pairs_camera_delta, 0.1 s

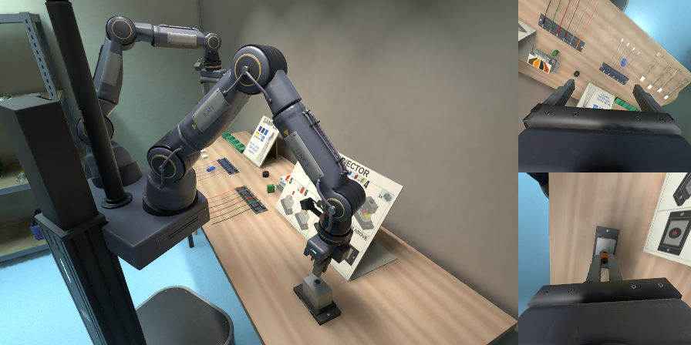R 148 234 736, -9 81 58, 76 -33 57, 12. L -177 -303 1261, 4 89 46, -81 -24 54, 110. Base. Camera 669, -4 -89 -46

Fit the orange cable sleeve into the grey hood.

R: position x=-1 y=+9 z=+4 rotation rx=+0.0 ry=-0.1 rz=+0.1 grip=-12 | L: position x=+0 y=+0 z=+0 rotation rx=+0.1 ry=+0.0 rz=-0.1 | base forward=+0 left=+0 turn_left=+0.0
